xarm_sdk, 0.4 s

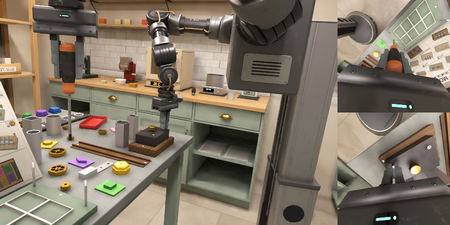R 357 -106 84, 0 0 -100, 51 86 0, 8. L 459 401 329, 0 0 -100, 93 37 0, 29. Base. Camera 161 867 388, 18 -95 -24, -98 -20 7
right.set_servo_cartesian([357.0, -105.9, 84.2, -180.0, 0.1, 149.4])
right.set_gripper_position(61)
left.set_servo_cartesian([459.4, 400.6, 328.8, -180.0, -0.2, 111.5])
left.set_gripper_position(223)
base.move(0.0, 0.0, 0.0)

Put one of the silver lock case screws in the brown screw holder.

right.set_servo_cartesian([359.7, -108.5, 99.2, -180.0, 0.0, 148.3])
right.set_gripper_position(40)
left.set_servo_cartesian([459.5, 400.1, 329.3, -180.0, -0.2, 111.5])
left.set_gripper_position(2)
base.move(-0.1, 0.0, 0.0)
